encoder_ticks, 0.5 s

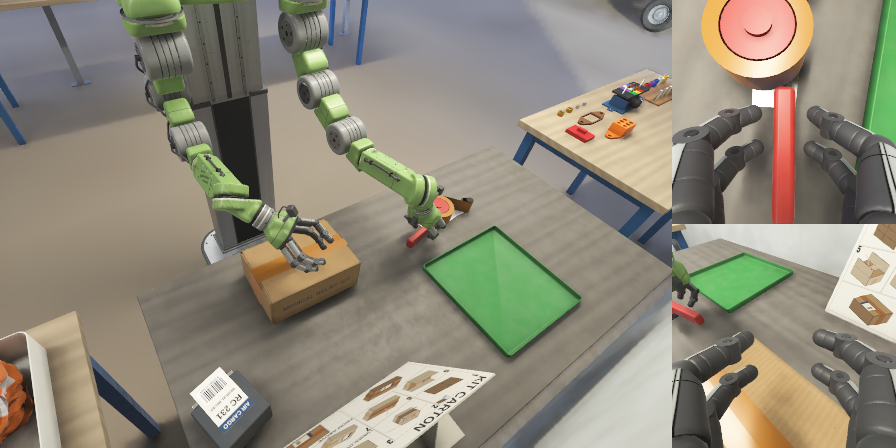R joints 0 -32 83 53 63 -68 59, 615 -48 180, 66 59 -46, 67 -74 0, 52, tips 19 -34 146, 18 34 146, -18 35 147, -18 -34 146. L joints 4 30 21 48 17 -127 -132, 603 353 51, -9 46 -88, 98 21 0, 40, tips 19 28 147, 18 -28 146, -18 -27 146, -18 28 146. Torso joints 656. Base. Camera 1091 -368 910, -54 41 -73, 54 84 7
2049,1680,2989,2654,2767,1273,2714,52,19,-34,146,18,34,146,-18,35,147,-18,-34,146,2095,2395,2283,2598,2239,600,545,40,19,28,147,18,-28,146,-18,-27,146,-18,28,146,656,0,0,2048

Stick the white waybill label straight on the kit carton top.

2143,1710,2971,2648,2826,1198,2616,40,19,-27,146,18,27,146,-18,28,146,-18,-28,146,2065,2393,2355,2592,2315,476,622,40,19,28,147,18,-28,146,-18,-28,146,-18,28,146,656,0,0,2048
